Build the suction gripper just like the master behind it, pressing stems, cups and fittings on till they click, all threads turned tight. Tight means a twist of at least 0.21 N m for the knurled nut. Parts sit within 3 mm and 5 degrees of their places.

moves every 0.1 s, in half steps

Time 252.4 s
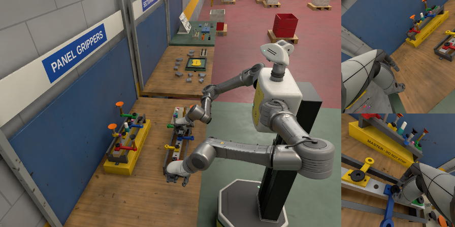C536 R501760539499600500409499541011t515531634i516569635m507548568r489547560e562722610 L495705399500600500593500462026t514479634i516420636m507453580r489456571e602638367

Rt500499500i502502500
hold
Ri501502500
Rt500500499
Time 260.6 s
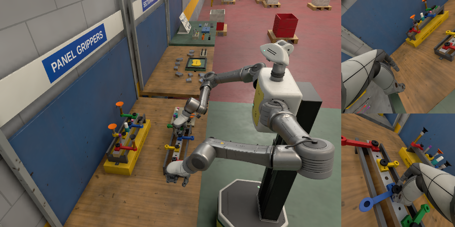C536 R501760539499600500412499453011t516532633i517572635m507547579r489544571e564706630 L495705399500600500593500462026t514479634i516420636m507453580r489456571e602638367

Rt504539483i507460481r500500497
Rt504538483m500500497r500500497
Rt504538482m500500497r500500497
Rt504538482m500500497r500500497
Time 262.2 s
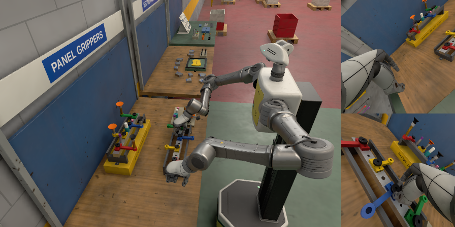C536 R501761540500600500404500471009t516535633i516572634m507549568r488546560e565710627 L495705400500600500593500462026t514479634i516420636m507453580r489456571e602638367

Rt505544475
Rt505544475
R502498497500502500500t505544475
R502498497498512499500t505544475
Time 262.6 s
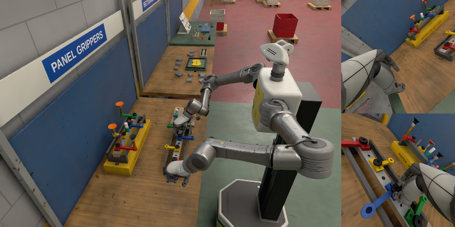C536 R501761540500600500404500472009t516535633i516572634m507549568r488546560e565710627 L495705399500600500593500462026t514479634i516420636m507453580r489456571e602638367

R502498497498524499500t505544475
R502498497500530500500t505544475
R503498495500528500500t505545475
Rt505545475
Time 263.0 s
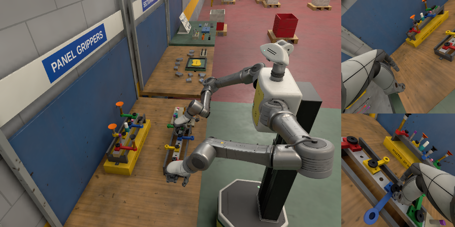C536 R501761540500600500401500489009t516535633i517571634m507549568r488546560e564714624 L495705399500600500593500462026t514479634i516420636m507453580r489456571e602638367

R503498495500506500500t505545475
Rt505545475
Rt505545475
R503498499500500500500t505545475
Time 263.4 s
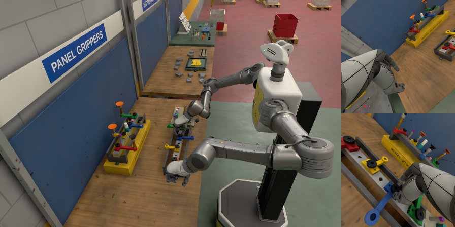C536 R501761540500600500400500491009t516535633i517571634m507549568r488546560e564714623 L495705399500600500593500462026t514479634i516420636m507453580r489456571e602638367

Rt505545475
Rt505544475
Rt505544475
Rt503535484i506462482
Rt501513496i502486496
Rt500499500i500501500
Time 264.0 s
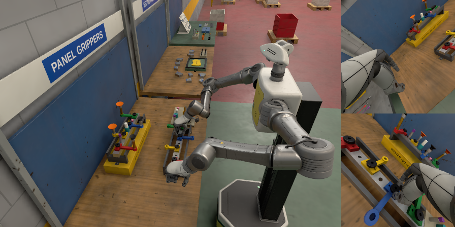C536 R501761540500600500400500491009t516534633i518571634m507549568r488546560e564714623 L495705399500600500593500462026t514479634i516420636m507453580r489456571e602638367

hold
hold
Rt500501500i500501500
Rt500499499i500502500
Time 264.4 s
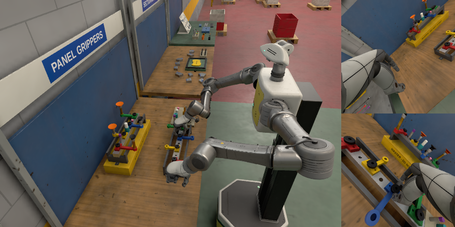C536 R501761539500600500400500491013t515531633i517574634m507549568r488546560e564714623 L495705399500600500593500462026t514479634i516420636m507453580r489456571e602638367

Rt499493500i500508501m500499504r500499503
Rt498488500i499510501m500499506r500499506
Rt498490501i499507501m500500506
Rt499495501m500500507r501499506
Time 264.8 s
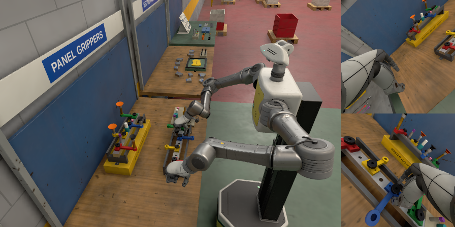C536 R501761539500600500400500491028t514521634i516583635m507548574r488545566e564714623 L495705399500600500593500462026t514479634i516420636m507453580r489456571e602638367

Ri500499500m500500506r501499505
Rt500501500i500498500m500499505r501498505
Rt500501500i500497500r500499503
hold
R502496501t500501500
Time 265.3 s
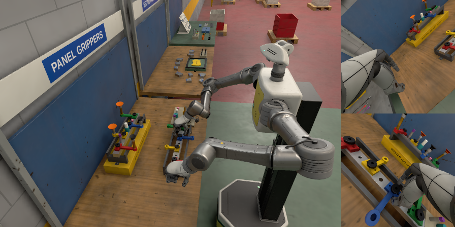C536 R501761539500600500400500491026t514521634i516581635m507547580r489543571e564714623 L495705399500600500593500462026t514479634i516420636m507453580r489456571e602638367

R502478501t501504500i500496500
R502460504499502502500i500495500
R503458527t501504500i500495500
R503468555t501503500i500495500
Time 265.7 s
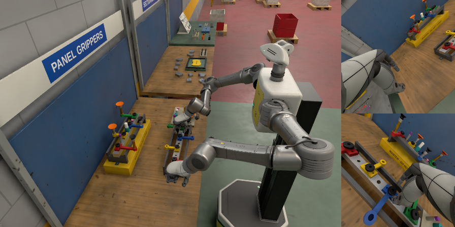C536 R501755541499600499400499492020t514525634i516576636m507547580r489543571e564712625 L495705399500600500593500462026t514479634i516420636m507453580r489456571e602638367

R501480591t501503500i500497500e535468567
R502490612t500509498i501489497m500500499r500500499e551464580
R503496627t500499500i500499500m499500501r500500501
R504502629t500501500i500498500m499500501r500500501
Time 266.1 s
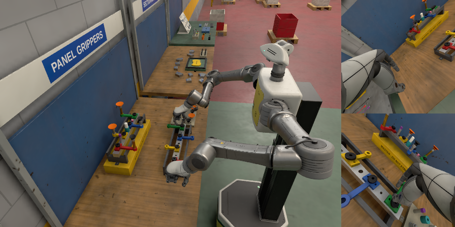C536 R501752562499600499400499492010t515531633i517568634m507547579r489543571e574705641 L495705399500600500593500462026t514479634i516420636m507453580r489456571e602638367

R501506630t499497501i499505501
R503512627
R502514628r500500499e566460554
R502516628e563458548
